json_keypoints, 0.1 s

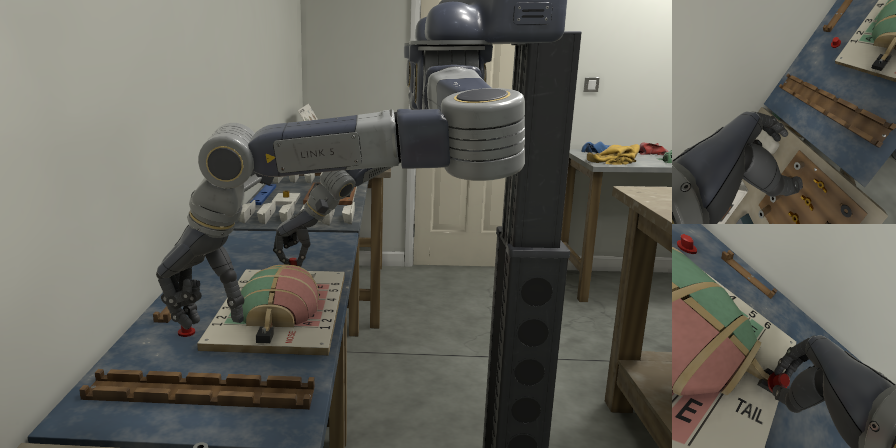R 413 -239 34, 2 0 -100, 100 0 2, 13, tips 14 29 124, 24 56 124, 6 58 124, -10 43 56, -22 41 51. L 411 459 201, -24 8 -97, -91 33 26, 66, tips 15 -6 124, 24 -87 126, 6 -88 125, -10 -40 66, -21 -39 60. Base. Camera 171 1220 553, 8 -96 -27, -100 -9 -1
{"right": {"points": [411.1, -239.5, 153.8, 396.3, -238.9, 33.5, 429.6, -238.9, 34.0], "thumb": [13.6, 29.2, 123.8], "index": [23.8, 56.5, 123.7], "middle": [5.8, 58.5, 123.8], "ring": [-10.0, 43.1, 55.8], "little": [-21.8, 41.4, 50.7]}, "left": {"points": [440.3, 448.7, 317.4, 372.0, 473.2, 212.5, 450.3, 444.3, 190.3], "thumb": [15.1, -6.1, 124.4], "index": [23.6, -87.1, 125.7], "middle": [6.2, -87.7, 125.0], "ring": [-9.9, -39.9, 65.8], "little": [-21.4, -39.3, 59.9]}, "base": [0.0, 0.0, 0.000]}

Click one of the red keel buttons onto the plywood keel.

{"right": {"points": [411.8, -239.5, 147.6, 401.8, -239.2, 27.6, 421.8, -239.2, 27.6], "thumb": [18.0, 56.1, 114.0], "index": [21.5, 46.6, 119.9], "middle": [5.2, 47.1, 118.8], "ring": [-10.3, 42.5, 56.1], "little": [-21.4, 41.4, 50.7]}, "left": {"points": [442.9, 447.8, 317.4, 374.3, 472.6, 212.8, 452.6, 443.7, 190.3], "thumb": [15.3, -6.0, 124.4], "index": [23.6, -87.1, 125.6], "middle": [6.2, -87.2, 125.0], "ring": [-9.9, -40.0, 65.9], "little": [-21.3, -39.3, 59.4]}, "base": [0.1, 0.2, 0.000]}
